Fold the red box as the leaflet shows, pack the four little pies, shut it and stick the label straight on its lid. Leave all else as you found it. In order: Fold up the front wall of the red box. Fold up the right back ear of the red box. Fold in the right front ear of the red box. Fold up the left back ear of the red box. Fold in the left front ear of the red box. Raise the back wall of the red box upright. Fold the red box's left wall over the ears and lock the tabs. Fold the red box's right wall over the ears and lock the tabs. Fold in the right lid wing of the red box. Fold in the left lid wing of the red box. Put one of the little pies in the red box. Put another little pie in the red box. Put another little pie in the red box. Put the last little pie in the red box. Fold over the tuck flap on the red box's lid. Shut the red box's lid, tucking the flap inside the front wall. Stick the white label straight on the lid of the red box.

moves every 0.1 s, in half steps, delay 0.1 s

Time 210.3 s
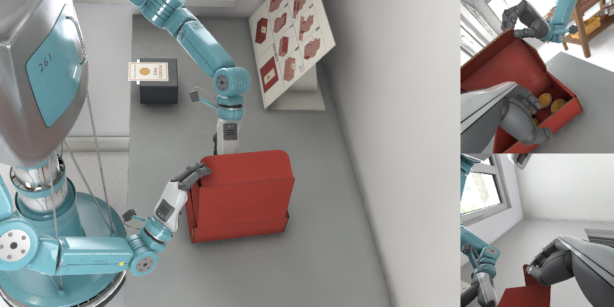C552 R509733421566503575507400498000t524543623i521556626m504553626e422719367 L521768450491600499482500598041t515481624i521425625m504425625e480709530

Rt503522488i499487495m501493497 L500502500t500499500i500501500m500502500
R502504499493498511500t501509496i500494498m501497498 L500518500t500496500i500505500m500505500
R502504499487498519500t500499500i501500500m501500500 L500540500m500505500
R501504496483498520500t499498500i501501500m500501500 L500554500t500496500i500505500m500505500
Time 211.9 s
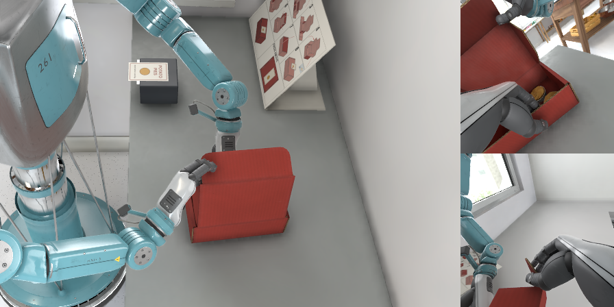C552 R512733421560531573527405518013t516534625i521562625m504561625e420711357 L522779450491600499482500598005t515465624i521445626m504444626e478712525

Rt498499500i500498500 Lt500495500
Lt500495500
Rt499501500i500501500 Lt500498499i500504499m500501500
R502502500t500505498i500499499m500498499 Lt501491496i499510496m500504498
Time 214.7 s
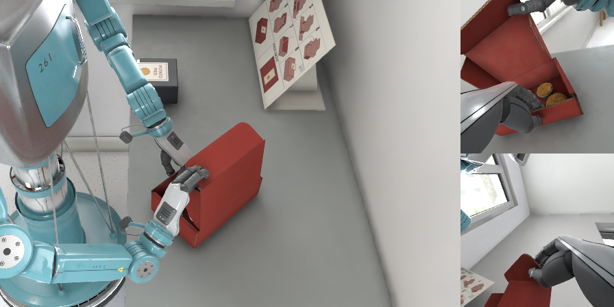C552 R508734418560513579512401507000t517544622i521557623m504555623e422716362 L492778444495598482406501534000t508453621i528448625m504439627e440734528

R504510509503498497500t501517492i500487496 L452506470495480505500t510482492i491513494m500515494
L459504475497486505500
L466504481499492506500t510485492i493516492
R505506512500500500500i499485494m501495498
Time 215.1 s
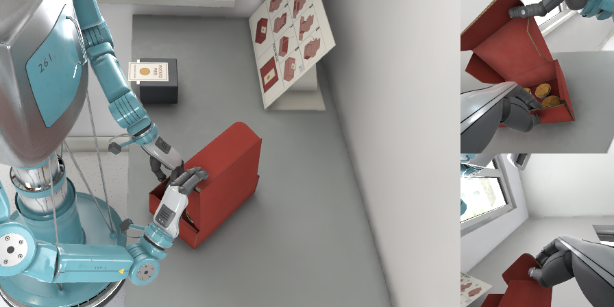C552 R508734418560510580510401505000t518545622i521558624m504555623e423716363 L488778440497598478402502521000t507450620i520444626m504435629e435736523

L475508494t511486493i502521491
hold
R506506510
L479508495
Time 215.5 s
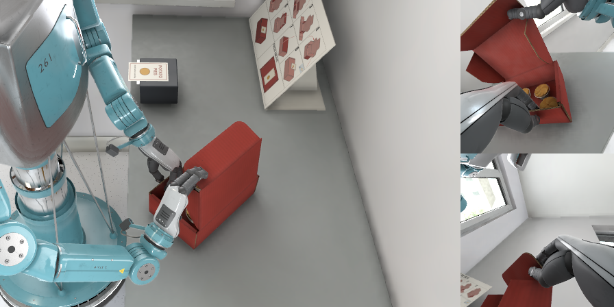C552 R508734418560509580510401504000t518545621i520558624m504555624e423716364 L487778440497598478402502520000t506450619i516442626m504435628e434736523

R501504506495504505500 L486508497501512504500
R495502505488508507500 L494508499501526504500
R491500504484512508500 L502508500503536503500
R492498500484512508500 L506506499504538501500
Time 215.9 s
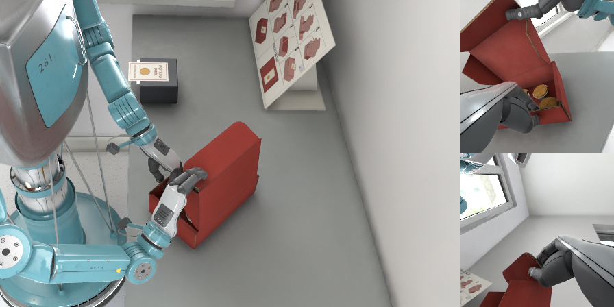C552 R507734418562515577513401508000t518545622i519558624m504555624e418715360 L488779440494598479405501531000t507452620i516444626m504438628e439735526

R497498497485512509500 L508506500504536501500t510481491i503519492m501513494
R503500497486510507500 L510504502504536501500
R507502498488508507500 L510502502504536499500t509481491m500509495
R509504496488508507500 L510502502504534499500
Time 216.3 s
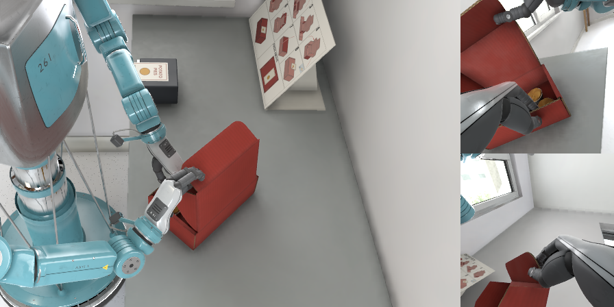C552 R506734417567525570519403517000t518544622i519558624m504554623e414713356 L489779440490598484416500555000t508455621i517445626m504442626e447732530

R512506495488510507500 L508502502502524500500t508479490m500507497
R512508495488510507500t499516492m500496498
Lt506478489m501504498
hold
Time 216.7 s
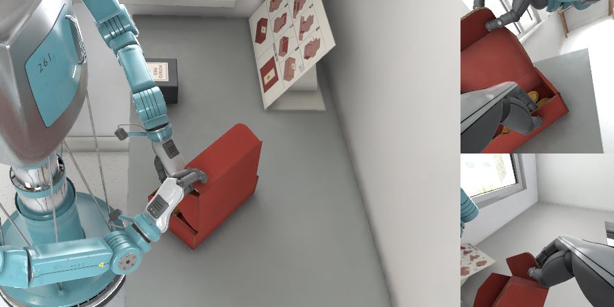C552 R508734416570533564524405522000t518544622i519558624m504555624e412712354 L489779440488598487424500566000t510456622i517445626m504443626e451731531

hold
Lt505477489m500504499
Lt503486494i503512495m500502499
L506502501t501498500i501502500m500501500
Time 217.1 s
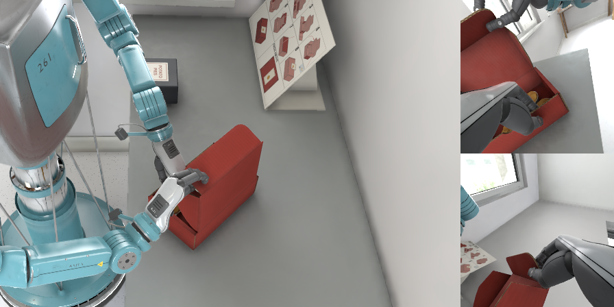C552 R508734415570533563524406522000t518544622i519558624m504555624e412712354 L489779440488598487424500565000t510456622i517444626m504443626e451731531

Lt500501500i499499500m500499500e510496502
L504500501t500501500i498499500m500498500
Lt500501499i499498499m500497499
L502498500t500502500i499498500m500497500
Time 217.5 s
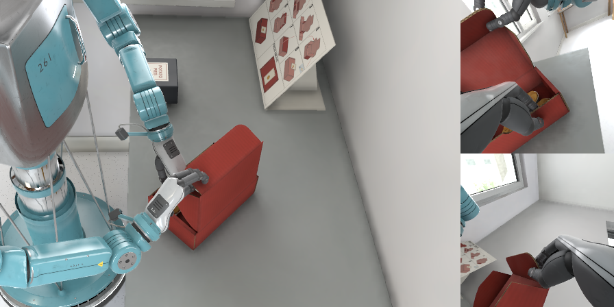C552 R508734415570533564524406522000t518544622i519558624m504555624e412712354 L489779440488598487424499565002t510459623i516443626m504442626e452730532

L502480500t501509501i500492500m500493500
Rt498517492m500496498 L502440499501500502500t503516502i501489500m500492500
L504406499503500505500t504519502i501487500m500487500
L506392499502500507500i503489500m500491500
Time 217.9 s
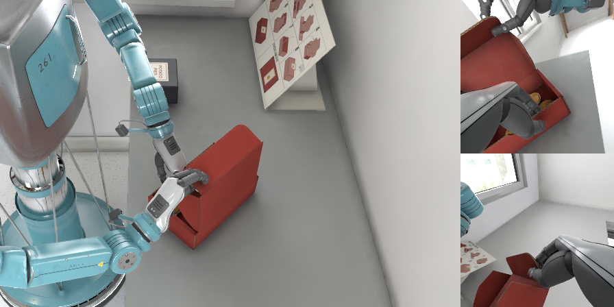C552 R508734415570533563524406522000t518544622i519558624m504555624e412712354 L490771440487598487424498565022t512471624i517434626m504433625e455729531

L508392502502500509500t502507500m500494500
L511392505502500509500t501503500i503497500
L516394510502500507500
L520394511502502507500e554464482
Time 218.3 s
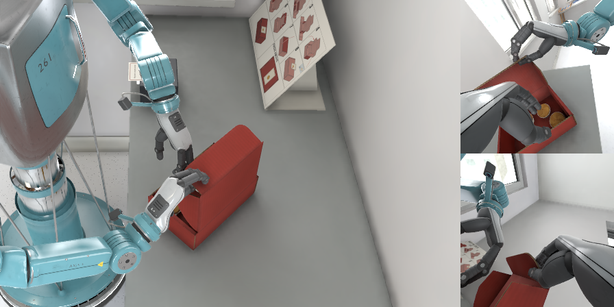C552 R508734415570533563524406522000t518544622i519558624m504555624e412712354 L491748441482598489424494565040t515481624i520425626m504425625e463724528

L522394510502502507500e564452483
L529396507502500507500e573436487
L539402501502500507500e579422489
L555412487504500509500e577412482
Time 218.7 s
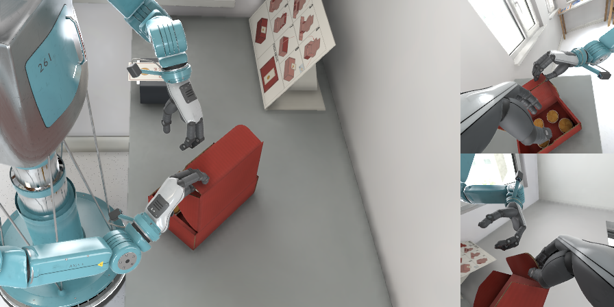C552 R508734415570533563524406522000t518544622i519558624m504555624e412712354 L496726443478597490425490565041t515481624i521425626m504425625e478712525

L569430470502500509500e570404476
L582456452502500507500e554410466
L588486443502498507500e533432450
L587512439501498506500
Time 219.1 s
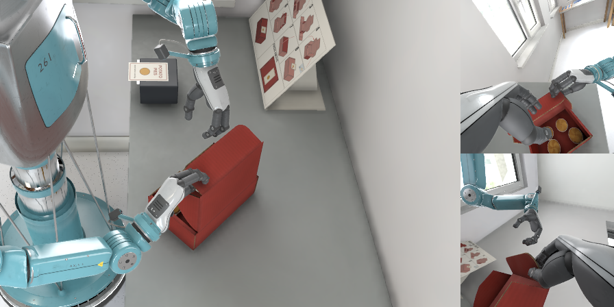C552 R508734415570533563524406522000t518544622i519558624m504555624e412712354 L510713436472596493426483565041t515481624i521425626m504425625e490694517

L575540446501500504500
L547574468501500504500
L521588489501500504500
L507572498
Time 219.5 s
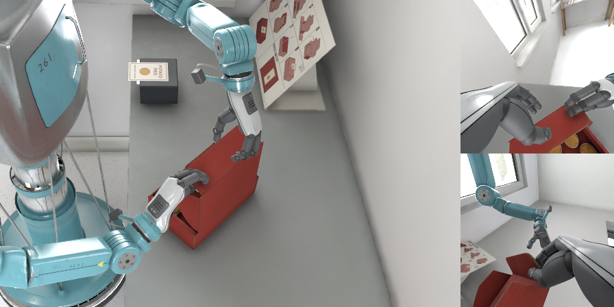C552 R508734415570533563524406522000t518544622i519558624m504555624e412712354 L522720427468595494427479565041t515481624i521425626m504425625e489691509

L500544498
L500530500
L500524502
hold
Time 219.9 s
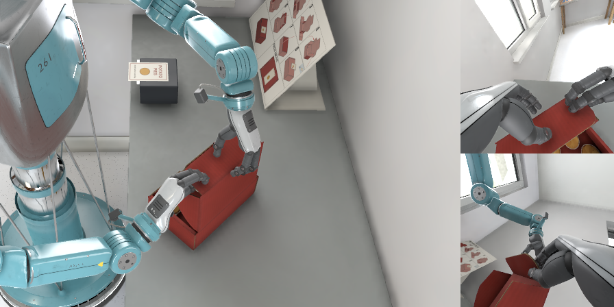C552 R508735415570533563525406522000t517543622i519557624m504555624e412712354 L523731427467594494427479565042t515482625i521425626m504425625e487695508

Lt500499500
L500508500
hold
Lt500498500
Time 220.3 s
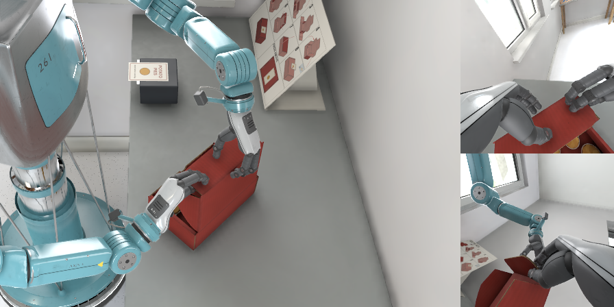C552 R508735416570534563525406523000t517542623i519556624m504555624e412712354 L523732427467594494427478565042t515482625i521425626m504425625e487696508

Rt499516493i501489496m500497499
R504496499t499507497i500495498m500499499 L500508500
Rt500499500i499500500m500501500
R502494500i499501500 L500510500t500497500
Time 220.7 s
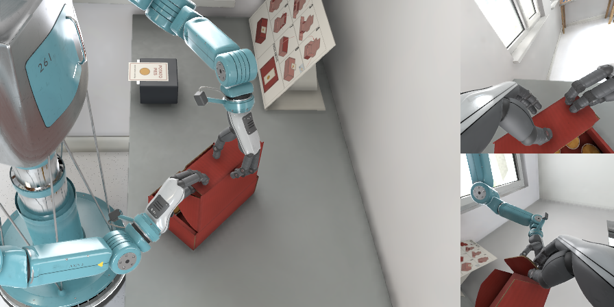C552 R508735415570534563525406523000t517541623i520556624m504555623e412712354 L523732426467594494427478565042t515482625i521425626m504425625e487696508

R502494500t500500499i500503500m500502500 L500510500500498500500
Rt500500499i500503500m500503500 L500510500
R500494500t500498499i500505500m500505500 Lt500496499
R480496497t499492500i500508501m500508501
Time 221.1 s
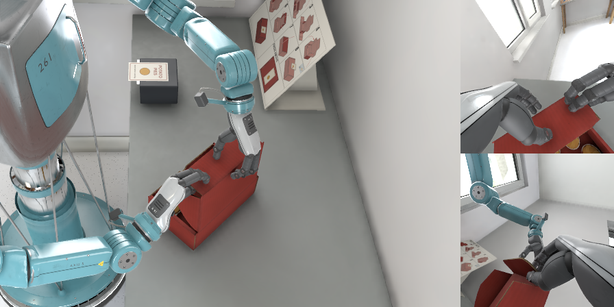C552 R509735416570534563525406523007t517536623i519559624m504558623e412711354 L523733426467594494427478564042t515483625i521425626m504425625e487696508

R456500493t499491500i501507501m500507501
R445502482t499492500m500505501
R448502469t499497501i501502501m500503501 Lt501495500
R458510446
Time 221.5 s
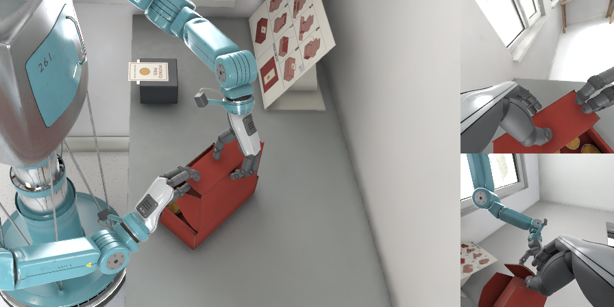C552 R501734414570534563525406523024t516527623i520566625m504565624e406710351 L523733426467594494427478564042t515482624i521425626m504425625e487696508

R468524430
R496550433 L500508498501500502500
R529572448 L500512498505500505500
R547572466492500506500 L502516499506500508500
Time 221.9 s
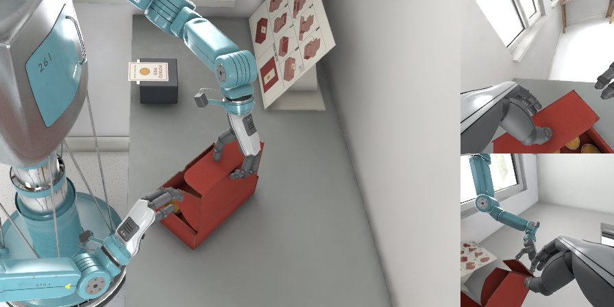C552 R496741400570534563525406523025t515526624i521567625m504567625e405709350 L523734426466594495427477564041t515481624i521425626m504425625e487695507

R545560478485500513500 L502518499506500508500
R534544486477500519500 L502516499506500508500
R527534490473498524500 L502514499506500508500e502482482
R525528492470498528500 L500510498505500505500t499496500e503484488
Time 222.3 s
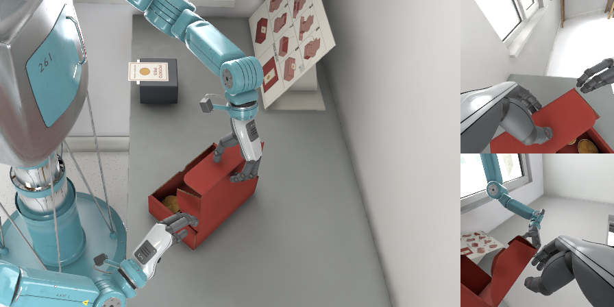C552 R504753396565548559534412534025t515526624i521567625m504567625e412709351 L523736426460592500429469563041t516481624i521425626m504425625e487692502

R526526496469498527500 Le503494497
R525526498469498525500 L500506500t499496499
R527526500471498526500
R526526502471498526500
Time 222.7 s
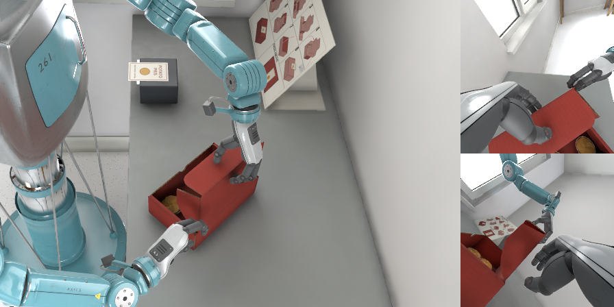C552 R509760395553570547548429551025t515526624i521567625m504567625e418702348 L523737426459591501429467562041t515481624i521425626m504425625e487691502

R528526505471498526500
R529526509471498526500
R528524511471498526500
R529524515469498527500
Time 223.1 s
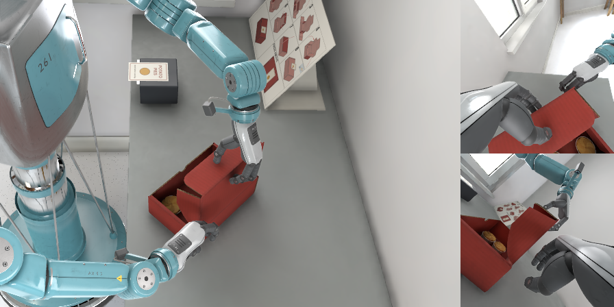C552 R514766396538587531559451565025t515526624i521567625m504567625e429694348 L523737426459591501429467562041t515481624i521425626m504425625e487691502

R530522520469498527500
R529520524471496526500
R526518529471496526500 Lt500496500
R535518544477498519500 L491510510499500498500
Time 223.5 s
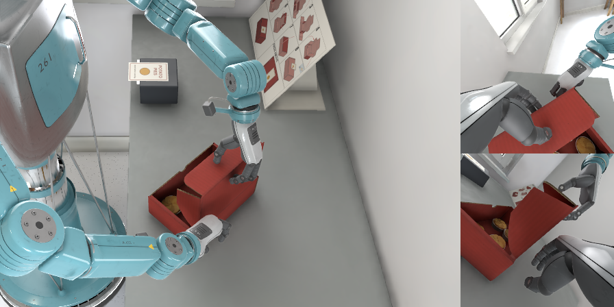C552 R519771399520597512564478574025t515526624i521567625m504567625e447682356 L523737426459591501429467562041t515481624i521425626m504425625e487691502

R544520562485500511500 L478516521496500493500e501530554
R529520565 L468520529489500487500
R510510552497500503500 L466520531482500481500t499497500
R495508538 L466520531479500476500t499498500
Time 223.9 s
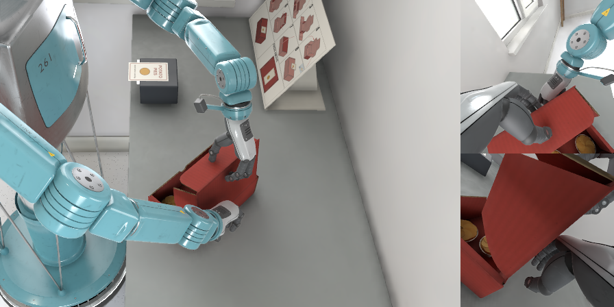C552 R526774410513599503565489575025t515526624i521567625m504567625e458681369 L519739430465594496427475564040t516480624i521425626m504425625e486699515

R493506535500500500500 L466522529478500474500e465562582
R494504525 L469524527476500471500e457562576
L469526527476500471500t498499500
R500500502 L471528526476500471500
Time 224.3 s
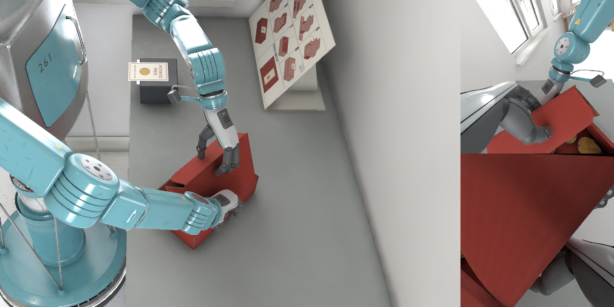C552 R525775416512599503565490575025t515526624i521567625m504567625e460680371 L513743435483597480425500566040t516480624i521425626m504425625e479711531

L471528524478500474500
Ri501500500 L479522518484500482500t499500500
Lt499500500
Lm500502500
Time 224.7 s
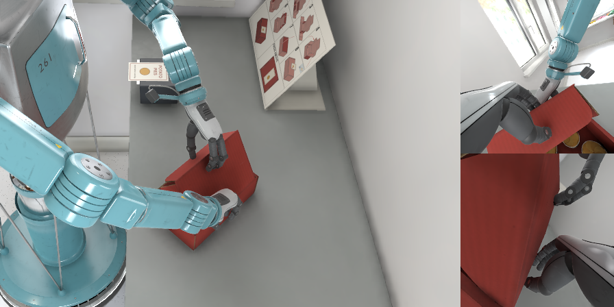C552 R525775416512599503565490575025t515526624i521567625m504567625e460680371 L509746438498595468426520564040t515480624i521425626m504424625e472716539

hold
Lt499500500
L497508505495500495500
L489518512487500485500
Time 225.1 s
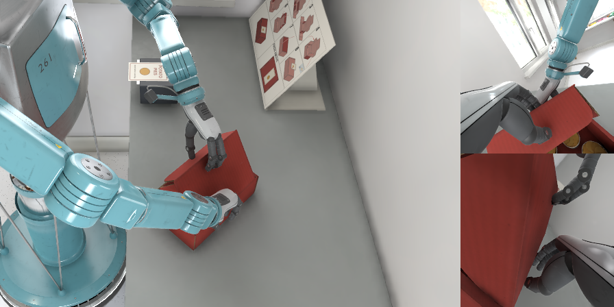C552 R525775416512599503565490575025t515526624i521566625m504567625e460680371 L509746438498594467426521564041t515481624i521425626m504425626e471717540

L481528518479500476500m500501499
Ri500501500 L476534521476500471500m500501499
L476538521474500471500
L479540519475500469500
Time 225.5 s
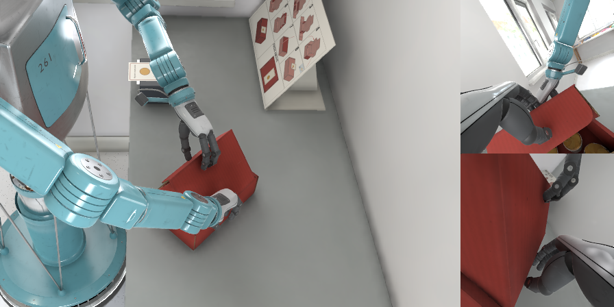C552 R525775416512599503565490575025t515526624i521567625m504567625e460680371 L507750441511589456431539561041t515481625i521425626m504425625e461722546

L479542519475500469500
L481546518476498471500
L484550515481498477500
L486554513487500485500
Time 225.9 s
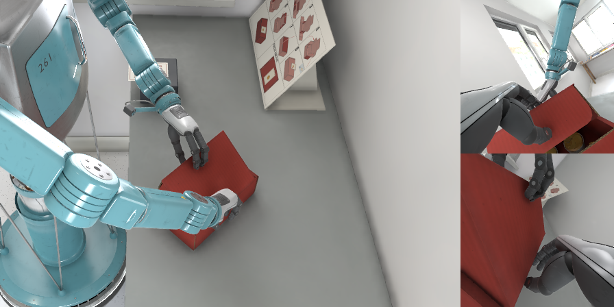C552 R525775416512599503565490575026t515526624i521567625m504567625e460680371 L503758444530574439442564550041t515481625i521425626m504425625e437732548

L489550510492500490500
L495532505
Lt500498499
Lt500498499m500502500
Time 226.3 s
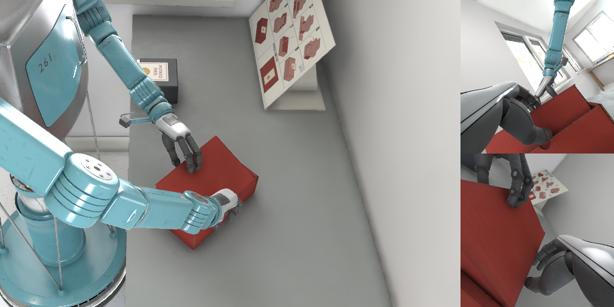C552 R525775416512599503565490575026t515526624i521567625m504567625e460680371 L501765446534568436447571547043t515482625i521425626m504424625e430734545

Lm500503501
Rt500499500i500502500m500502500 Li500502500m500501501
Rt500493500i500508500m500508500 L500502500509498506500t501495500i500504499m500501500
R500500498i500510500 L500500500517498515500t501493500i500506499m500502499
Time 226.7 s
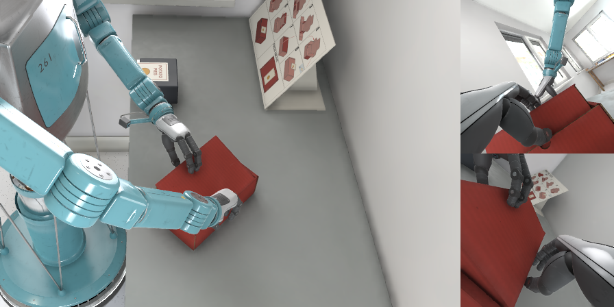C552 R525775416512599503565490575027t515526624i521568625m504568625e460680371 L501765446534569436446570547043t515482624i521425626m504424626e431734545

R497484479498512501500t500494500i500509500 L498500500524496520500i500505499
R493466453496528501500i500506500 L496504501529496524500m500503499
R480454439494538501500i499500500 L495504503533494525500t500499500i500502500m500502500
R467456442493540502500i500497500 L495506503533494525500t500501500m500502500
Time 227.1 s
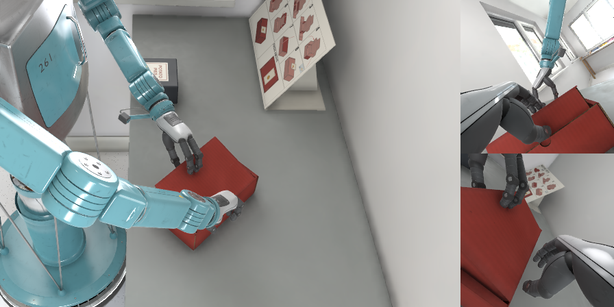C552 R524771410512599500574491567042t515519624i521578625m504575625e459671366 L500766446525583451436552556036t516476624i521428625m504423625e442730549

R452458453493540502500e478436464 L496506501534496523500t499505500i500497500e560480490
R439464462493540502500e469458457 L498506501534498523500i500496500
R429470472493538504500e459476451 L498508500536496521500i500497500m500505499
R425472477493538504500e456492452 L499508498536496519500m500506499
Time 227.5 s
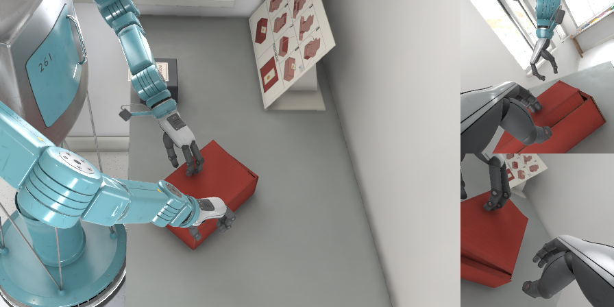C552 R512762401509599492590495543041t515519624i521575625m504575625e452662357 L499767447512595473428527564042t515481624i521425625m504422626e454727545

R424472481493538502500e452506453 L499510496537498517500
R426474484493540502500e449518455 L499516498537498517500m500507499
R426474484493540502500e450528461 L501512496526498513500m500505500
R426476484493538502500e454532468 L500514498
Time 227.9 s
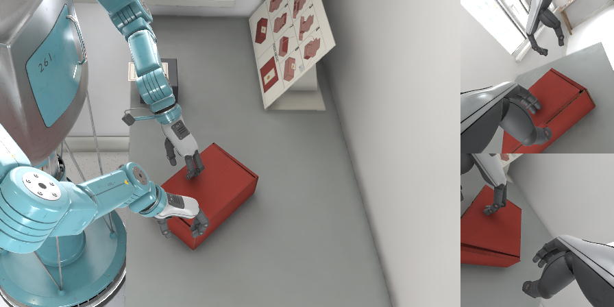C552 R496756397504599486599498516041t515519624i521575625m504575625e442665347 L498769447501600498425502566040t515481624i521425625m504427625e461725535

R449484489495526503500e470524480 L500516500i500501500m500498500
R479494495 L500516502m500497500
hold
R502500499 L500512502i501501501
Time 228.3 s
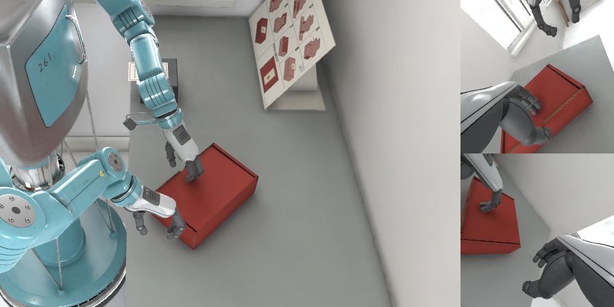C552 R487754395500598483600500501041t515519624i521575625m504575625e437668345 L498770447500600500425500566041t515481624i521425625m504426625e461725535

hold
R502500500
hold
hold
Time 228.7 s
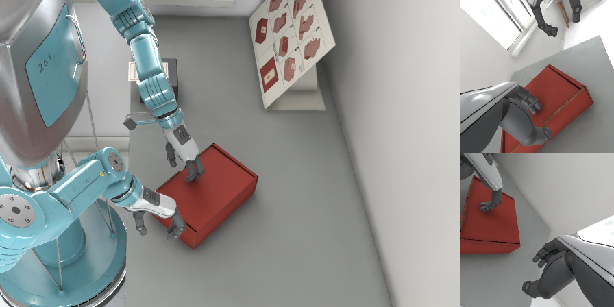C552 R488754395500598483600500501041t515519624i521575625m504575625e438668345 L499770447500600499425501566040t515481624i521426625m504426625e461725535

L495476513500498498500
L491448529499494494500
L491460553496488483500
L481502578494484476500
